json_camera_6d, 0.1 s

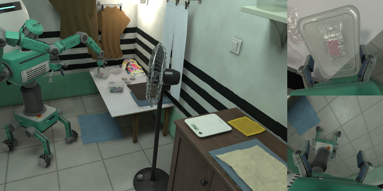R -634 -121 1773, -5 87 49, -40 43 -81, 116. L -493 -290 2819, -1 86 51, -36 47 -80, 112. Base. Camera 1232, 5 -87 -49
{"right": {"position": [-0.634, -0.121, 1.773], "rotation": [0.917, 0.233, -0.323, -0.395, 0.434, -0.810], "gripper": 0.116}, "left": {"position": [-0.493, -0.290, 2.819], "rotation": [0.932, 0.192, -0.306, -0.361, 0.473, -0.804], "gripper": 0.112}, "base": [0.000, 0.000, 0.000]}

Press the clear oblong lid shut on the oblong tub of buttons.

{"right": {"position": [-0.634, -0.121, 1.773], "rotation": [0.917, 0.234, -0.322, -0.395, 0.435, -0.809], "gripper": 0.116}, "left": {"position": [-0.494, -0.283, 2.823], "rotation": [0.933, 0.187, -0.307, -0.360, 0.475, -0.803], "gripper": 0.103}, "base": [0.000, 0.000, 0.000]}
